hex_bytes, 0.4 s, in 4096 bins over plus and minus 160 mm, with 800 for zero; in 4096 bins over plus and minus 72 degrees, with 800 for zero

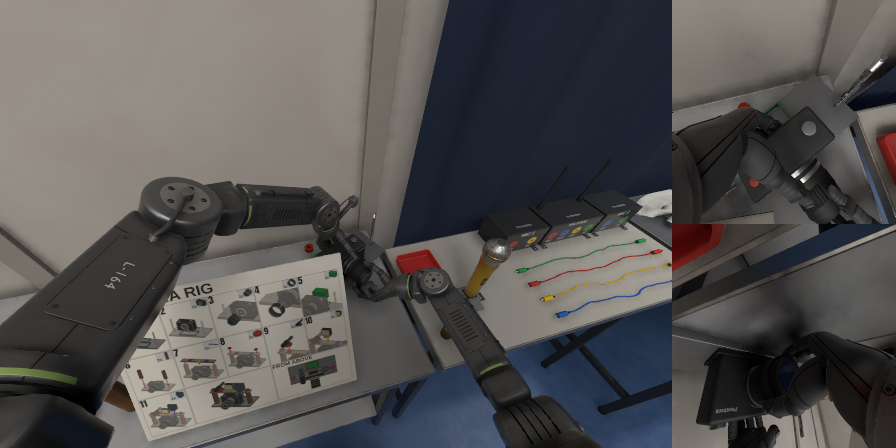R 69 610 431, -73 -5 68, -41 83 -38, 50, tips 12 6 104, 20 68 105, 4 68 105, -9 36 47, -18 35 43. L 24 578 484, 53 80 -28, 44 -54 -72, 81, tips 13 10 103, 18 -89 104, 3 -90 105, -11 -90 102, -24 -88 86. Base. Camera 1467, 0 70 72, 100 0 0

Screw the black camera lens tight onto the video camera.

7FF8087FC7FE8008048EC7A173C81A80E84C80C80484380F800800800800800800800800800800800800000800800800800800800800800800800800800800800800800800800
